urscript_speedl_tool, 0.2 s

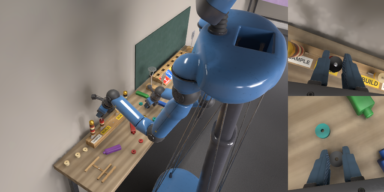R 65 1277 1432, -32 87 38, 75 0 66, 26. L -237 1122 1170, -42 87 27, 40 -10 91, 26. Base. Camera 1296, 2 64 77, 100 -3 0

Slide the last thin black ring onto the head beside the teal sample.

speedl(in_tool([0.000, 0.000, 0.000, 0.00, 0.00, 0.00]), a=5) # right
rq_move(255) # right
speedl(in_tool([-0.004, 0.005, 0.012, 0.08, 0.02, 0.05]), a=5) # left
rq_move(253) # left
set_base([0.000, 0.000, 0.00])
